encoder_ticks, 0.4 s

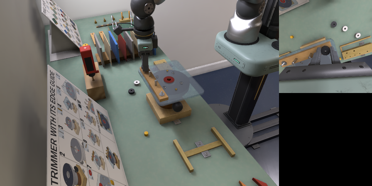R joints -22 37 -11 83 8 61 26, 608 151 173, 0 0 -100, -28 -96 0, 26. Torso joints 526. Base. Camera 837 805 641, -22 -72 -66, -94 33 -5
1795,2466,1921,2994,2136,2739,2338,26,526,0,0,2048

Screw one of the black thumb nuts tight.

1780,2468,1898,2994,2151,2741,2431,0,526,0,0,2048
